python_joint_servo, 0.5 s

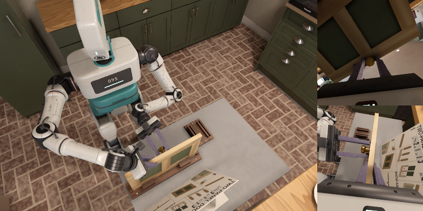R joints 103 20 -98 66 -53 70 -51, 561 12 260, -2 55 -84, 100 4 0, 19. L joints 28 20 -62 125 -47 -80 40, 533 75 260, 100 4 0, -4 92 40, 42. Torso joints 336. Base. Camera 848 -90 1171, -50 24 -83, 46 89 -2
right.servo_j([1.791, 0.348, -1.707, 1.150, -0.918, 1.214, -0.891])
right.gripper.move(0.019)
left.servo_j([0.495, 0.352, -1.077, 2.176, -0.812, -1.397, 0.704])
left.gripper.move(0.042)
torso.move(0.336)
base.move(0.000, 0.000, 0.000)

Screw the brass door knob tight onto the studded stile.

right.servo_j([1.788, 0.345, -1.708, 1.147, -0.918, 1.216, -0.894])
right.gripper.move(0.000)
left.servo_j([0.495, 0.354, -1.076, 2.179, -0.808, -1.398, 0.703])
left.gripper.move(0.002)
